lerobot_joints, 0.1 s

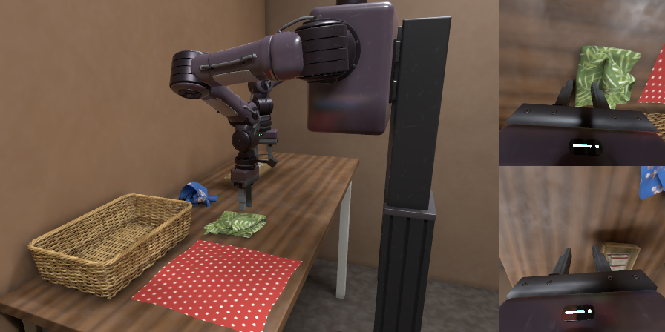R joints 97 64 -118 116 -69 -6 40, 390 -283 118, -1 0 -100, 99 17 0, 40. L joints 84 0 -117 92 -68 -7 3, 352 -29 48, 0 8 -100, 1 100 8, 35. Torso joints 777. Base. Camera -85 927 489, 39 -88 -29, -92 -39 -3
{"right_j1.pos": 96.8, "right_j2.pos": 63.7, "right_j3.pos": -118.1, "right_j4.pos": 115.7, "right_j5.pos": -68.8, "right_j6.pos": -6.4, "right_j7.pos": 40.1, "right_grip.pos": 37, "left_j1.pos": 83.9, "left_j2.pos": -0.5, "left_j3.pos": -116.6, "left_j4.pos": 92.4, "left_j5.pos": -68.2, "left_j6.pos": -6.9, "left_j7.pos": 2.9, "left_grip.pos": 32, "t1.pos": 777.3, "forward.pos": 0.0, "left.pos": 0.0, "turn_left.pos": 0.0}

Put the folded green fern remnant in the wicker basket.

{"right_j1.pos": 96.8, "right_j2.pos": 63.7, "right_j3.pos": -118.1, "right_j4.pos": 115.7, "right_j5.pos": -68.8, "right_j6.pos": -6.4, "right_j7.pos": 40.1, "right_grip.pos": 37, "left_j1.pos": 81.8, "left_j2.pos": -0.8, "left_j3.pos": -118.2, "left_j4.pos": 90.3, "left_j5.pos": -66.0, "left_j6.pos": -8.2, "left_j7.pos": 1.5, "left_grip.pos": 32, "t1.pos": 777.3, "forward.pos": -0.2, "left.pos": -0.1, "turn_left.pos": 0.0}
